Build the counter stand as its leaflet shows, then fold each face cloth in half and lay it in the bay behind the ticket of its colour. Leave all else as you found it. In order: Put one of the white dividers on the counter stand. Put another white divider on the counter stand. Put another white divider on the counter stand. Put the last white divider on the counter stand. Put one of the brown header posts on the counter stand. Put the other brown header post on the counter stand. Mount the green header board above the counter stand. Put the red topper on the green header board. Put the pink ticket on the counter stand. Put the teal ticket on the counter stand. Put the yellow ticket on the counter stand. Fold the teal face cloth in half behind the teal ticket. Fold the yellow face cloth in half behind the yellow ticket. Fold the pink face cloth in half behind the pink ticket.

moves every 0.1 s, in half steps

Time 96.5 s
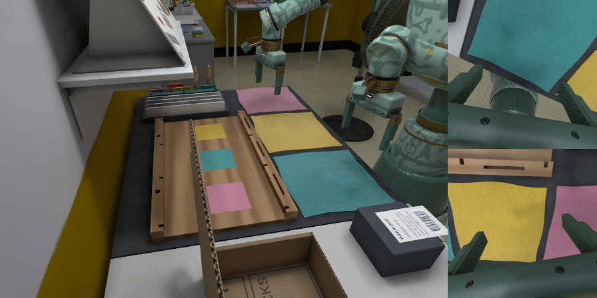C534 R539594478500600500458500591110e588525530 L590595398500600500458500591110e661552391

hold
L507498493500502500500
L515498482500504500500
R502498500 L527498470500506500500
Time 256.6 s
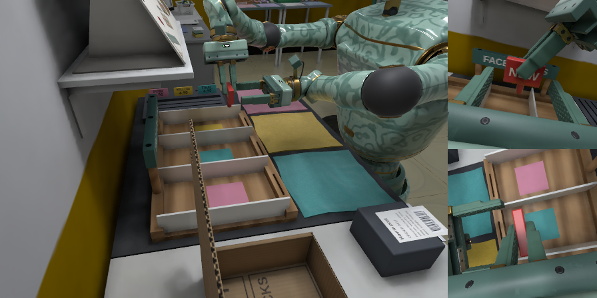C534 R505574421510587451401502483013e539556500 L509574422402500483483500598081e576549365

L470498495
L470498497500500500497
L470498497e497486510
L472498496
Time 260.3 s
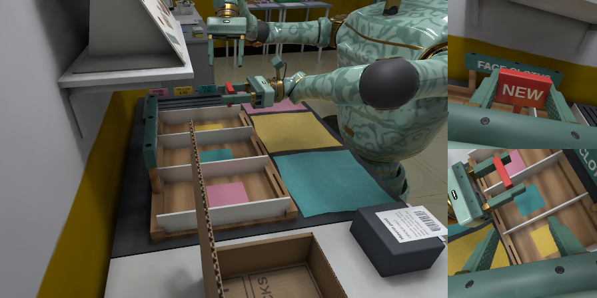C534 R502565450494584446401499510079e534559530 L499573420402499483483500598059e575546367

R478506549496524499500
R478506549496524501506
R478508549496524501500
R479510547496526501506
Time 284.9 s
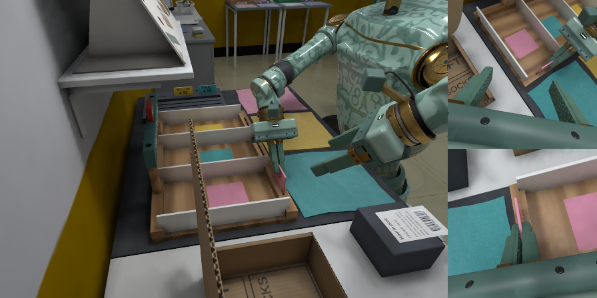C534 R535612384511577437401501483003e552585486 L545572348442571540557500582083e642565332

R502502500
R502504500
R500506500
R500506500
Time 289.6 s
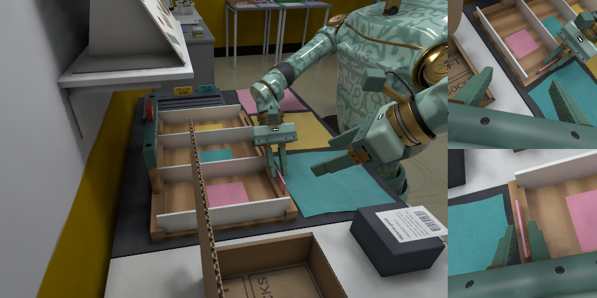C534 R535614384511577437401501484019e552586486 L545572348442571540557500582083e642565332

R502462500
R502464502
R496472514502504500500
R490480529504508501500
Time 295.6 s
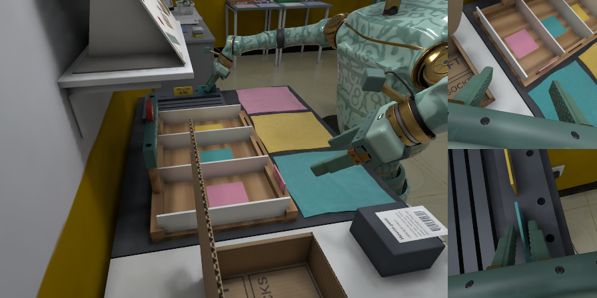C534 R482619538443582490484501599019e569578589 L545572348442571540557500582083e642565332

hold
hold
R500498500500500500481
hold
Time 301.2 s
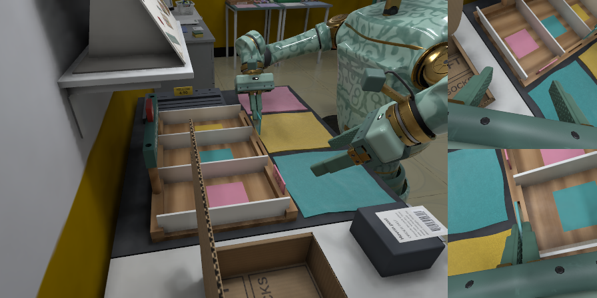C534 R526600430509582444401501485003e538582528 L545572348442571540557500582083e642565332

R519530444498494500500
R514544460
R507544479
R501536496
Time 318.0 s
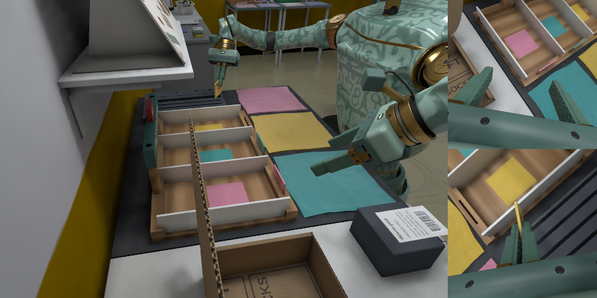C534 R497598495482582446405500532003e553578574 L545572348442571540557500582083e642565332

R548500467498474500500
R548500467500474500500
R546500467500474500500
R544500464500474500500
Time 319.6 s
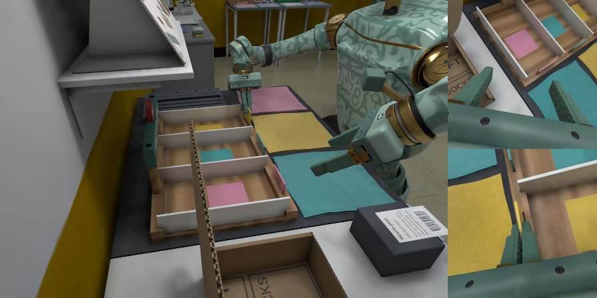C534 R522611464510582444401501483003e546589556 L545572348442571540557500582083e642565332

hold
R500498502
hold
R500500500
R498504500
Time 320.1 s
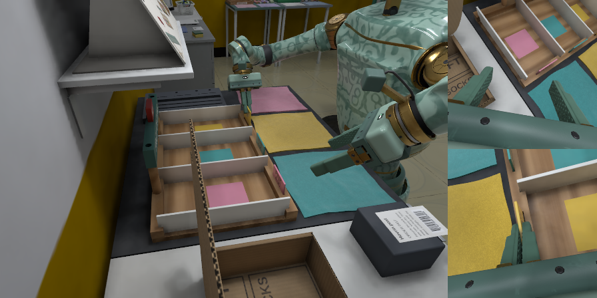C534 R521611464510582444401501483003e546589556 L545572348442571540557500582083e642565332

hold
R500502500
R502502500
R502502500
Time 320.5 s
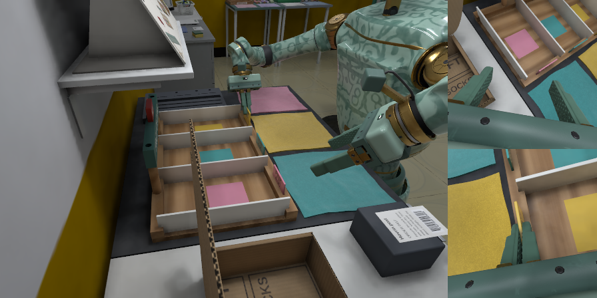C534 R521612464510582444401501483003e547589556 L545572348442571540557500582083e642565332

R500502502
R500502502
R502502500
R502502500
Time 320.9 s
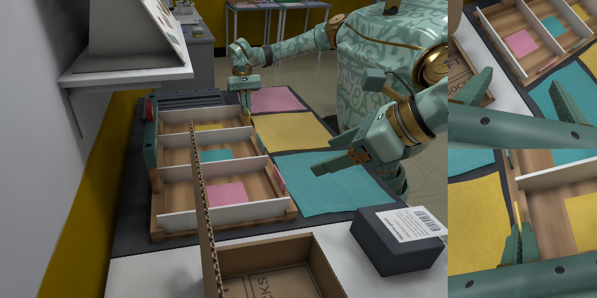C534 R521612464510582444401501483003e547589556 L545572348442571540557500582083e642565332

R502504500
R500504500
R500506500
R500506500
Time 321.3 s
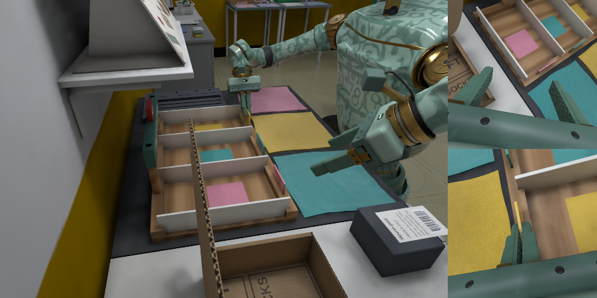C534 R521614464510582444401501483003e547590556 L545572348442571540557500582083e642565332

R502506500
R502506500
R500504502
R500502502
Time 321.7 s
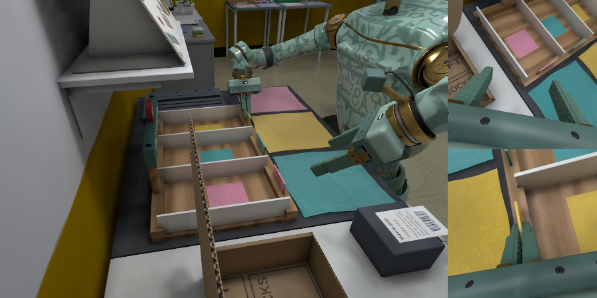C534 R521615464510582444401501483003e548591556 L545572348442571540557500582083e642565332

R502502500
R502502500
R500502500
R500502500
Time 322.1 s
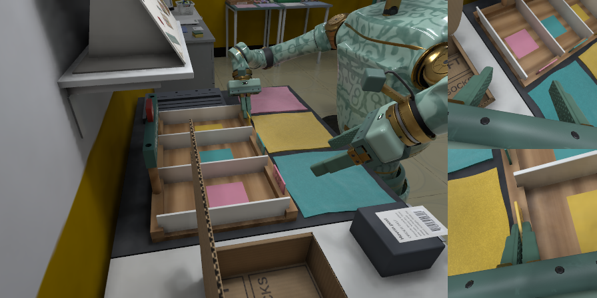C534 R521616464510582444401501483003e548591556 L545572348442571540557500582083e642565332

R500502500
R500502500
R502502500
R502502500
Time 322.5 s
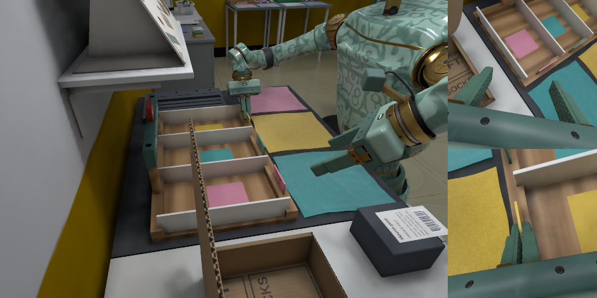C534 R521616464510582444401501483003e548592556 L545572348442571540557500582083e642565332

R500502502
R500502502
R500502500
R500502500
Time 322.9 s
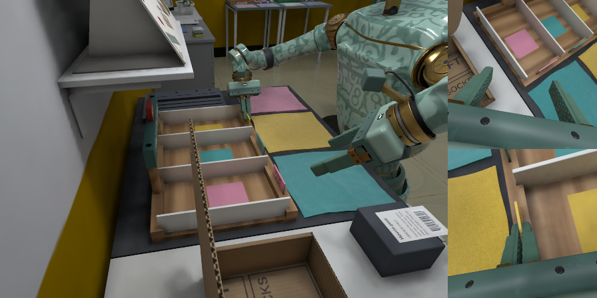C534 R521617464510582444401501483003e548592556 L545572348442571540557500582083e642565332

R502502500
R502502500
R500502500
R500504500
R500506500
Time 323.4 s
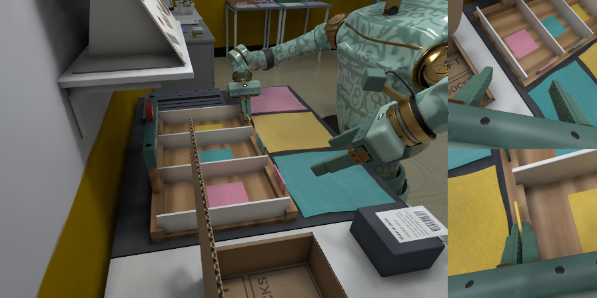C534 R521618464510582444401501483003e548592556 L545572348442571540557500582083e642565332

hold
R500500500
hold
hold
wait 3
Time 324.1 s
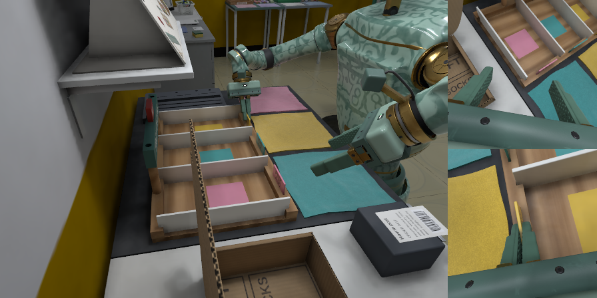C534 R521618464510582444401501483003e548592556 L545572348442571540557500582083e642565332

R500500500500500500516
hold
hold
R502498500
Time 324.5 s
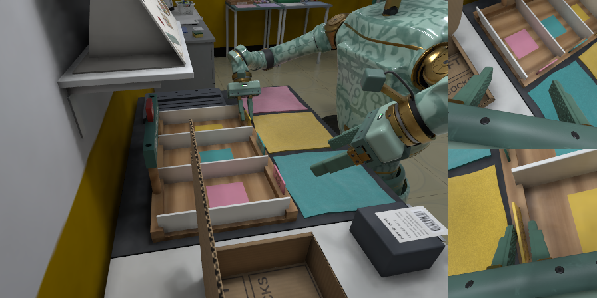C534 R521618464510582444401501483019e548592556 L545572348442571540557500582083e642565332

hold
hold
R502492500 L505502509498498498500
R502482500 L507504519499498496497
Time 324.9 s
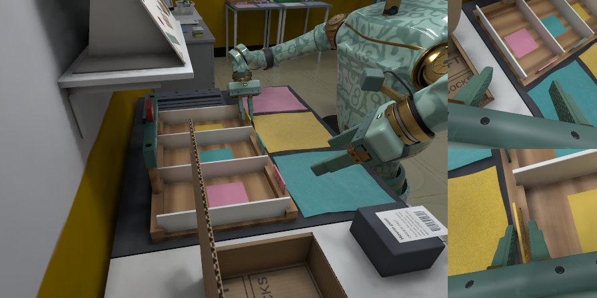C534 R521617464510582444401501483019e548592556 L546573349443572539557500582083e642565332

R500472502 L512506530497496493500
R500466502 L515510537497494491500
R502462500 L516512543496494489500
R502462500500502500500 L517512547496494489497
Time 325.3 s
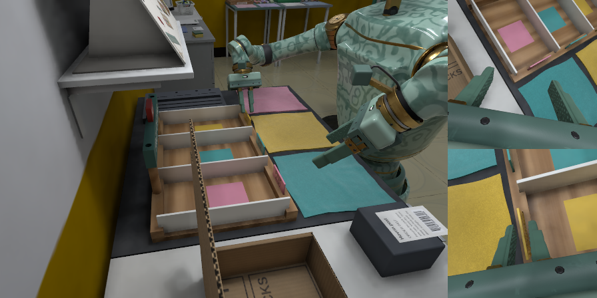C534 R521609464510582444401501483019e546588556 L549575358446577535553499585077e644563332

R500476500500506498500 L517514549496494489500
R498490500503510496503 L517514549496494487500
R496498499505514497500 L515512549496494487500
R496498501507520495500 L515512547496492489496
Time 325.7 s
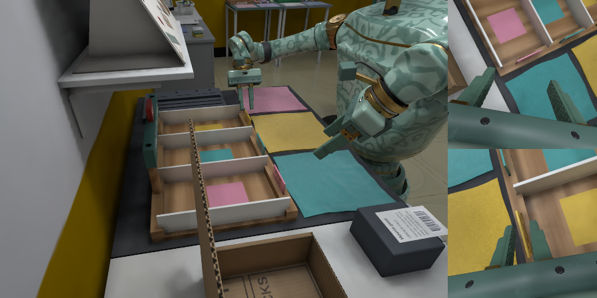C534 R521607464507583445400504493022e545585556 L552579369452583529548497588073e641565332

R497496504507524495500 L515512547496492489500
R495496503507526493500 L515512549496494489500
R494498501507526493500 L513512549496494487500
R496498501507526493504 L513512549496494487496
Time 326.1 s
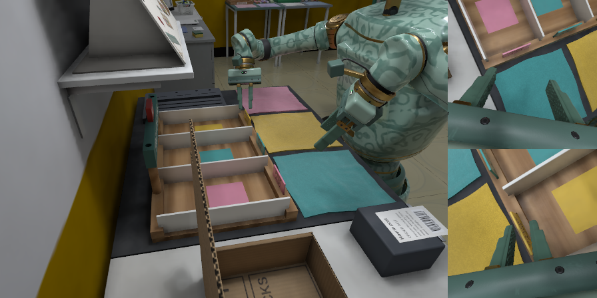C534 R519607464501586449401509513025e544582556 L555582379458588523542496591069e633567332

R497496504507526493500 L515512549496494489500
R495496503507526493500 L514512551496494489500
R495496503507526493500 L512512550496494487500
R495496503509526493504 L511512548496492487496
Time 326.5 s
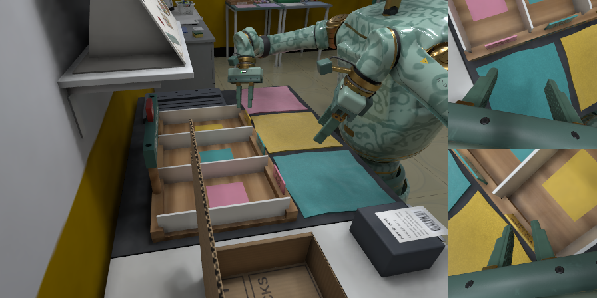C534 R518606465496589455407513534030e543579556 L558585390465592518537496593065e623568334

R496496501509526493500 L511512548498492490500
R496496501507526493500 L511512548498494490500
R497496504507526493500 L510512550498496490500
R497496504507526493503 L510510550497496491500
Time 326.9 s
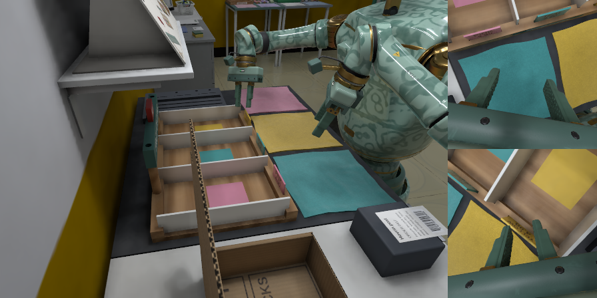C534 R517605466492592461416515553033e541574554 L560588401471595514532496595065e611566337

R497496504507526493500 L509510550497496493500
R495496503509526495500 L509510550497496493496e445496526
R495496503509526495500 L509512550497496493500
R497496504507526493504 L509512550499496492500
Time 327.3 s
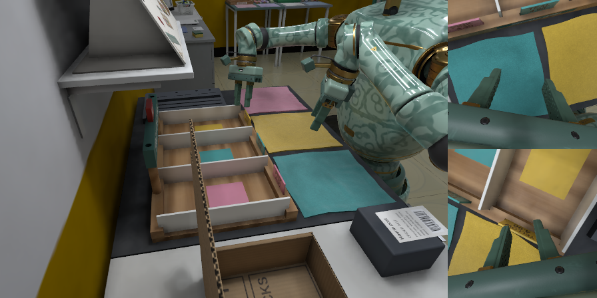C534 R516605466490594469430515569037e539570552 L561591412476596511528496596061e599565343

R497496504507526493500 L509510550499496492500
R498496502507526493500 L507510550497496493497
R497496504507526493500 L507510550497496493500
R497496504507526493503 L506510552499496494500
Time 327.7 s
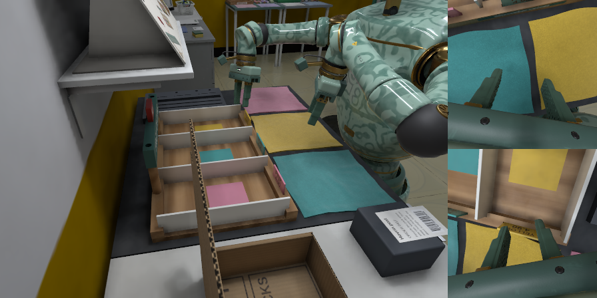C534 R515604467489597476446515583040e538565549 L563593423481598508525497597058e588561350

R498496502507526493500 L506510552499494492500e453494543
R497496504509526493500 L507510550497494491500e455496546
R497496504509526493500 L507510550497496493500
R500496502507526493504e496486485 L506510552499496494496
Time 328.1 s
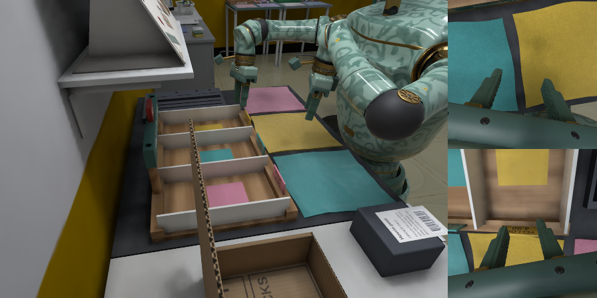C534 R515603467491598484465512593044e537560546 L564596434487599505520498598058e578559361

R499496504507526493500 L506512552499496494500
R497496504507526493500 L502512551499496494500
R497494504509526493500 L502510551497496493500
R500496502507526493503 L504510551497496491497
